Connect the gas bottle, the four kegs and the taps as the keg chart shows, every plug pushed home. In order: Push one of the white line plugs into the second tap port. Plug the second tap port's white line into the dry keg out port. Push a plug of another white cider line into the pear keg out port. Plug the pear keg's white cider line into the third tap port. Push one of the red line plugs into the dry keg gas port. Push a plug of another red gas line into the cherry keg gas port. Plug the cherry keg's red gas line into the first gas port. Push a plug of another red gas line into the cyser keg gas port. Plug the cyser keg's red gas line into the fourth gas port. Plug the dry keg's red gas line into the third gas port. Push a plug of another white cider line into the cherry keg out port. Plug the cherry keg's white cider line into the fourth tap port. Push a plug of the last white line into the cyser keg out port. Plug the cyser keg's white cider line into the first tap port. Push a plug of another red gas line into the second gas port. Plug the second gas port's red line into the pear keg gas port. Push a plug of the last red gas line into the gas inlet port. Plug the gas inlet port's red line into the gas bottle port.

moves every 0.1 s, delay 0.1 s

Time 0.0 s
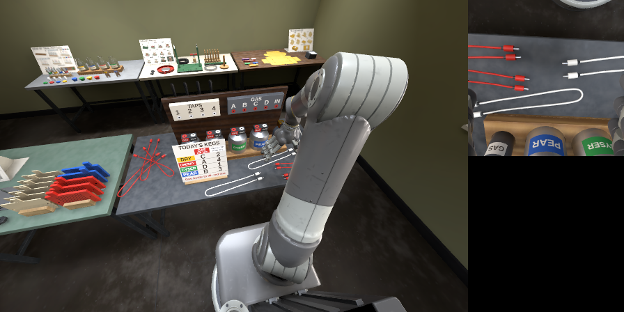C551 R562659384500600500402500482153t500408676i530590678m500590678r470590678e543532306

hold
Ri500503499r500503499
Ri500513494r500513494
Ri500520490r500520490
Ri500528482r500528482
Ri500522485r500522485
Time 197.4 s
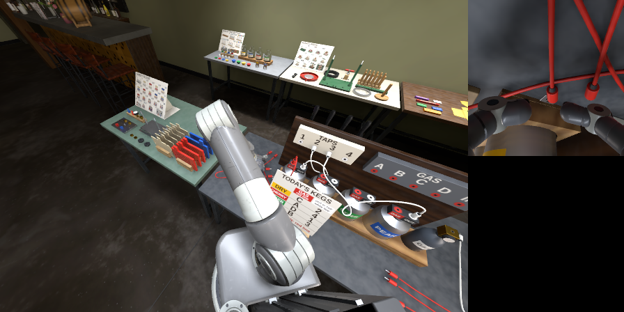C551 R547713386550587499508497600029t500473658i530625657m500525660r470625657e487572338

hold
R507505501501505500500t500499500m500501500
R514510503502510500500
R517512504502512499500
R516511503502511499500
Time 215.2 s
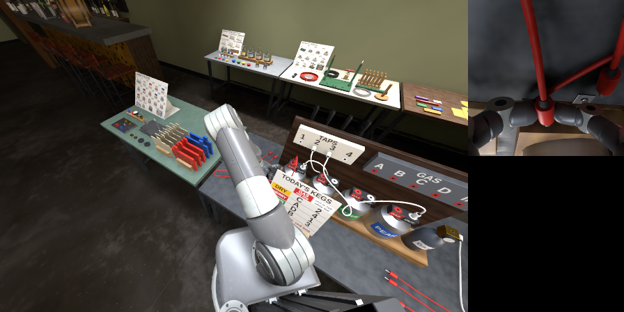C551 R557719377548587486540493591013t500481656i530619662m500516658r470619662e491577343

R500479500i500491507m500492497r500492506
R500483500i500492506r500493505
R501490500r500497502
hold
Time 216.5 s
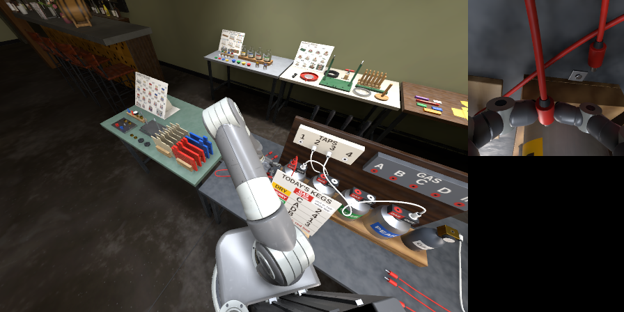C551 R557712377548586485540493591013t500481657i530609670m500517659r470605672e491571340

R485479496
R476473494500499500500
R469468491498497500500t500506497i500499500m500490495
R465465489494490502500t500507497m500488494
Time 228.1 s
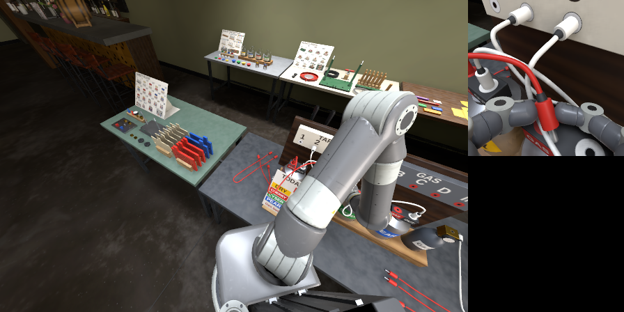C551 R615667357493542591599510503015t500480657i530600675m500518659r470607671e577553319

R500495499
R500498500
hold
hold
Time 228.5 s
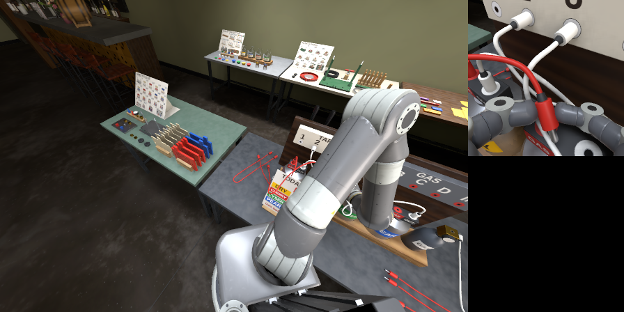C551 R615665356493542590599510503015t500480657i530600675m500518659r470607671e575551318

hold
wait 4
R500497500
R501494499
R502490497e495495497
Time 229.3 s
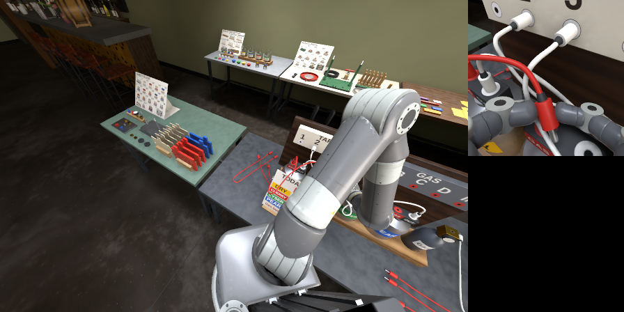C551 R615665356493542590599510503015t500480657i530600675m500518659r470607671e574550317

R503488495501500501500e497495495
R504488494504500502500
R507488492506500503500
R508489492508500504500t500507497m500489495
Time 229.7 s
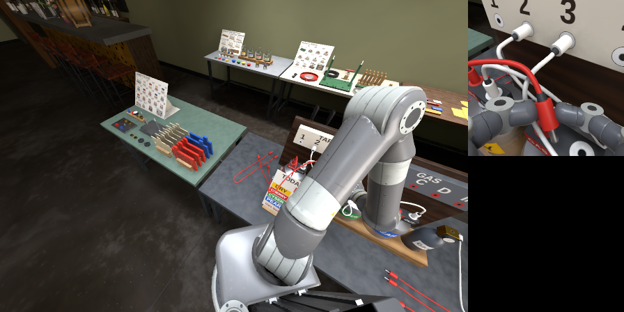C551 R616660354493540591599511503015t500480657i530600675m500518659r470607671e575549315

R507491493509500505500t500508496m500487494
R507493494509500506500t500510496m500485493
R507493495510499506500t500511495m500483492
R507494497510499506500m500485493r500501499
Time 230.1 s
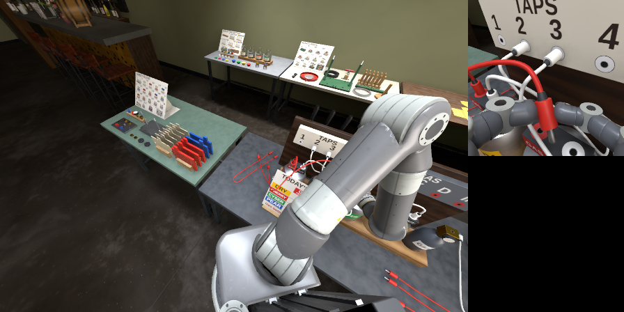C551 R619656351490528596598518505014t500480657i530600675m500517658r470607671e583551310

R506496499510499506500m500484492
R505497500510499506500t500512493m500482490
R505498500510500506500t500511494m500484491
R504498500510499506500t500510495m500485493
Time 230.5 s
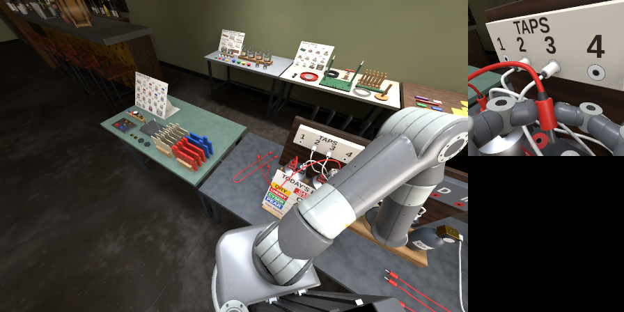C551 R622653351487510599596526510013t500481657i530600675m500517658r470603673e595558303

R503500500509499505500t500506497i500498500m500490496r500503498
R504502500509499505500i500499500m500492497r500504497
R503503500510498505500i500499500
R504505499509498504500t500507496i500497501m500489495r500505497
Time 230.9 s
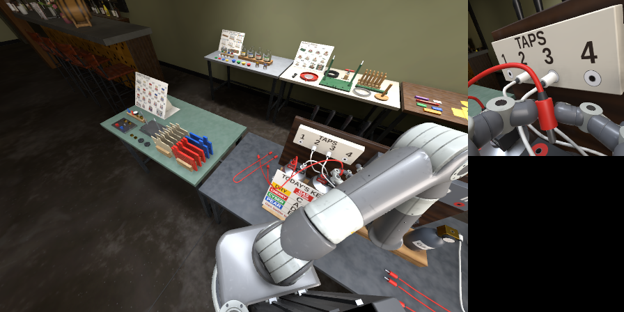C551 R623653351485497599594531515014t500481657i530598675m500517659r470602674e602563299

R503506498508499503500t500509495m500487493r500506496
R502508498508499503500t500508496i500496501m500488494
R502509498507499503500t500509495m500487493
R502511498506499502500t500510494i500499500m500485492
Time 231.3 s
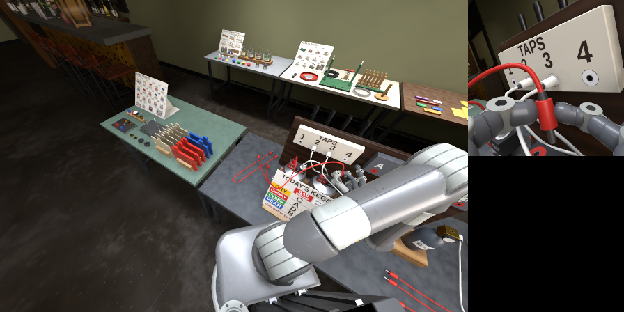C551 R625656350483481597591534522014t500481657i530594676m500517659r470603673e613574290

R501511499505499501500t500512494i500501500m500483491
R501509499t500513493m500481490
R500506499t500512494m500482491
R500503500t500510494i500499501m500484492
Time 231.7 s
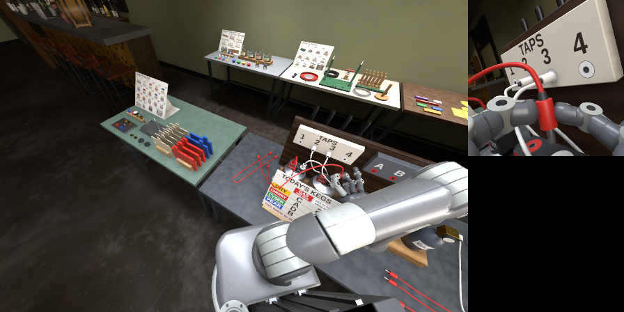C551 R625659350482476595591534525013t500481657i530595676m500517658r470602674e616580288

Rt500507496i500497501m500489495r500504498
Rt500505497m500492497
Ri500499500r500504497
R499500499501501500500i500501499r500503498
